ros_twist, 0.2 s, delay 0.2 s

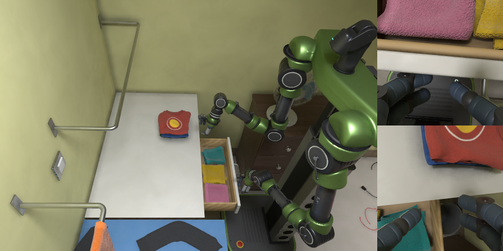R 428 -322 917, 33 -33 -89, -1 -94 35, 41, tips 0 -30 145, 12 28 146, -12 28 146. L 215 -30 724, 29 0 -96, -1 -100 -1, 19, tips 0 19 146, 12 -17 146, -12 -18 147. Base. Camera 596 730 2075, -5 -68 -73, -100 3 5

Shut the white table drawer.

right_twist: {linear: {x: 0.000, y: 0.000, z: 0.000}, angular: {x: 0.00, y: 0.00, z: 0.00}}
right_gripper: {position: 0.041}
right_thumb: {thumb_x: 0.000, thumb_y: 0.000, thumb_z: 0.000}
right_index: {index_x: 0.000, index_y: 0.000, index_z: 0.000}
right_middle: {middle_x: 0.000, middle_y: 0.000, middle_z: 0.000}
left_twist: {linear: {x: 0.067, y: -0.001, z: -0.004}, angular: {x: 0.04, y: -0.18, z: -0.03}}
left_gripper: {position: 0.020}
left_thumb: {thumb_x: 0.000, thumb_y: 0.000, thumb_z: 0.000}
left_index: {index_x: 0.000, index_y: 0.000, index_z: 0.000}
left_middle: {middle_x: 0.000, middle_y: 0.000, middle_z: 0.000}
cmd_vel: {linear: {x: 0.000, y: 0.000}, angular: {z: 0.00}}
